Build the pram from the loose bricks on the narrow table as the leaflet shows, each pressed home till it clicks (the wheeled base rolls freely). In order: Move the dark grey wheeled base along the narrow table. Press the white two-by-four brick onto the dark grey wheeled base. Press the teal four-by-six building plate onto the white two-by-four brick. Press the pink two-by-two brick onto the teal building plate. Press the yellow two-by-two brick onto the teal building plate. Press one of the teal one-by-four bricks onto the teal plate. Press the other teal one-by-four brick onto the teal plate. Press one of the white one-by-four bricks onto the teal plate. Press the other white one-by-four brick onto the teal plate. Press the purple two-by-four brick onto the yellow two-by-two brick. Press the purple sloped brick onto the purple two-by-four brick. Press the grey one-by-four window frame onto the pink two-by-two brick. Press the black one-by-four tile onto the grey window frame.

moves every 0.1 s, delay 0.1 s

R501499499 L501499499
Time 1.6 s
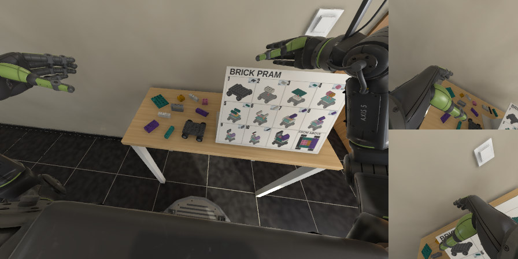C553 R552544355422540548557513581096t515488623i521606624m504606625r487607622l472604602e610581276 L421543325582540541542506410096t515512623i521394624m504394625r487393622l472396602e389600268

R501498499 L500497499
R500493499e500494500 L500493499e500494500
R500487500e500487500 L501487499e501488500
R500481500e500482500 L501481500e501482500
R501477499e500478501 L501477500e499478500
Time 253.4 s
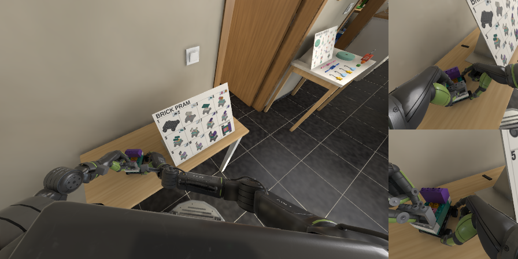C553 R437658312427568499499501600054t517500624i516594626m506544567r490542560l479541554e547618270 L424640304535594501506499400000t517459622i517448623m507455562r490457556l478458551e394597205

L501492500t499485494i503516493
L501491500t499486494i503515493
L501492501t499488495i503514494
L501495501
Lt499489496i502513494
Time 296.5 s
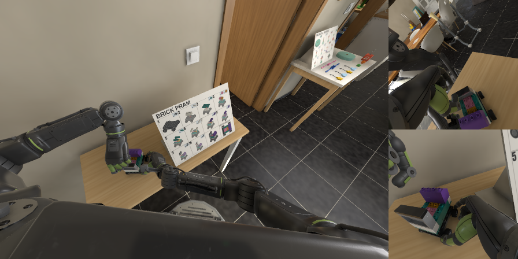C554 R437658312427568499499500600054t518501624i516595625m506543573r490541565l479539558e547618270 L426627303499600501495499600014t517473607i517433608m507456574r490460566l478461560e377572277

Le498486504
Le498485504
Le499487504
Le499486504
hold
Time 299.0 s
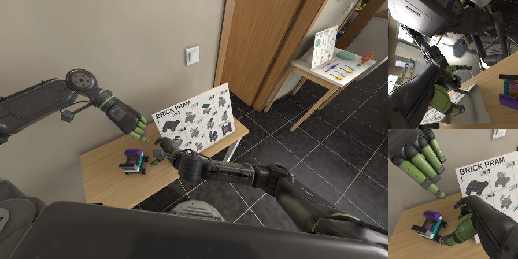C554 R460619310427569499500500600057t515498625i515596625m506543574r490541566l478539559e570609281 L451597322526594521425506566049t515497624i515410625m507456574r490460566l478461560e373556276

R515478497e509492506 L524467502502481499500
R508488498 L521464504502481500500
L519460505502481502500
L518459505500482503500
L517459506499482503500
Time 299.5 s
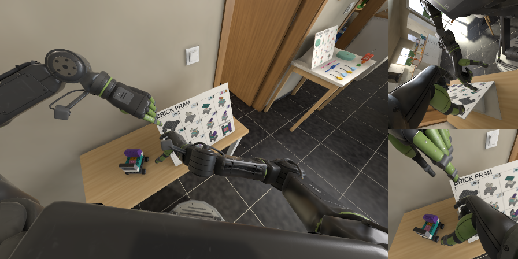C554 R466612310427569499499501600057t515498625i515596625m506543574r490541566l478539559e573607282 L462578324516594532407504536049t515497624i515410625m507456574r490460566l478461560e376552281

Re499500500 L516461506497482502500e513483522
L516462504496481502500
L516464503494482502500
L517467502493483501500
L518468503493482501500
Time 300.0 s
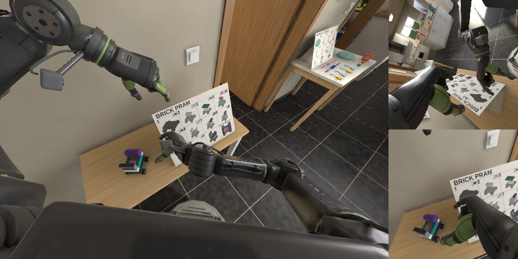C554 R465612310427569499499501600057t515498625i515596625m506543574r490541566l478539559e573607282 L470558327502596526400501503049t515497624i515410625m507456574r490460566l478461560e384542294

L517470502494483500500
L515474502496485500500
L511480502497489500500
L507489500499494499500
hold
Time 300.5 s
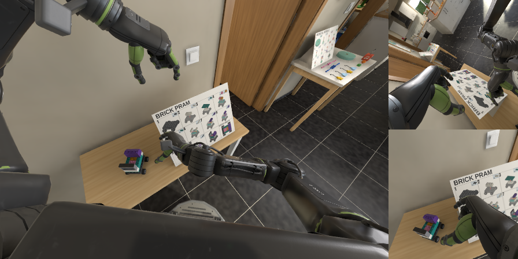C554 R465612309427569499499501600057t515498625i515596625m506543574r490541566l478539559e572607282 L477545328496599517403500477049t515497624i515410625m507456574r490460566l478461560e392534300

hold
hold
L501499499
hold
hold
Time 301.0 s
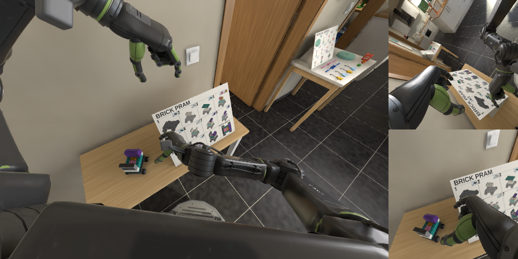C554 R465612309427569499499501600057t515498625i515596625m506543574r490541566l478539559e573607282 L477544328497598517403501477049t515497624i515410625m507456574r490460566l478461560e392534300

hold
hold
hold
hold
hold
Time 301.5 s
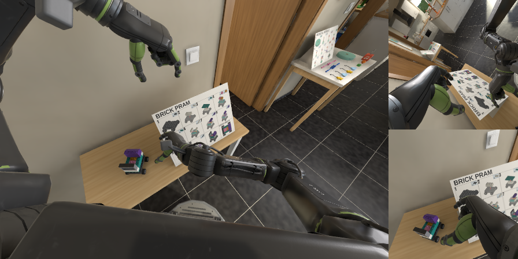C554 R465612309427569499499501600057t515498625i515596625m506543574r490541566l478539559e573607282 L477544328497598517403501477049t515497624i515410625m507456574r490460566l478461560e392534300

done
